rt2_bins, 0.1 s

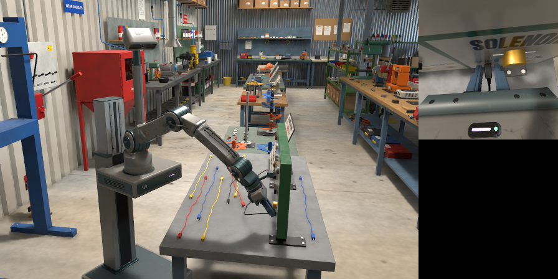R 824 21 89, 51 27 -81, 47 -88 0, 22. Base. Camera 1414 -1192 773, -58 77 -28, 80 60 0

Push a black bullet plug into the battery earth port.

0 123 125 133 128 128 128 204 128 128 128
